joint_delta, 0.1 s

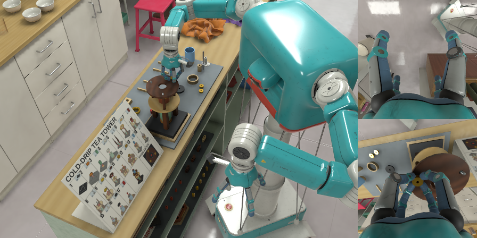R joints 43 63 -40 123 77 -101 70, 371 -289 1068, 1 0 -100, 99 -15 1, 17, tips 0 -15 123, 16 0 122, 0 16 123, -15 0 122. L joints 58 82 -38 108 98 -105 131, 405 398 1213, 0 0 -100, 0 -100 0, 126, tips 0 73 123, 73 0 123, 0 -73 123, -73 0 123. Torso joints 597. Base. Camera 710 884 2118, -20 -65 -73, -94 34 -5

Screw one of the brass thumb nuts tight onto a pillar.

R504508487501502515806485t500515492i483500491m500478487r519500489 L500499500500500500500500 B500500500
